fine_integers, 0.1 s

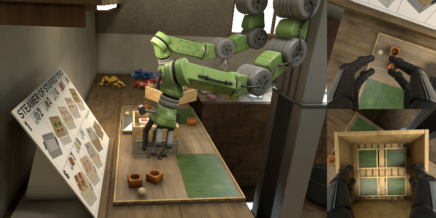R 445 -153 971, -24 -17 -95, -57 82 0, 126, tips 18 -74 147, 18 75 146, -18 75 146, -18 -74 146. L 573 398 942, 28 9 -96, 29 -96 -1, 31, tips 18 23 146, 18 -24 146, -18 -24 147, -18 24 147. Base. Camera 643 1201 1369, -11 -93 -34, -99 11 4
44535,-15259,97099,8583,-27175,1307,12610,1836,-7362,14670,1842,7541,14595,-1842,7536,14567,-1842,-7362,14636,57253,39848,94227,-30263,-4514,-4505,3099,1819,2345,14625,1842,-2354,14639,-1842,-2419,14710,-1842,2371,14704,0,0,0

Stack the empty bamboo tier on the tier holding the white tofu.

46119,-11393,98039,10708,-26466,1635,12610,1838,-8603,14103,1842,9284,13648,-1842,9072,13778,-1842,-8703,14002,57243,39862,94222,-30272,-4515,-4512,3138,1820,2266,14616,1842,-2349,14632,-1842,-2465,14716,-1842,2360,14709,-1,5,1
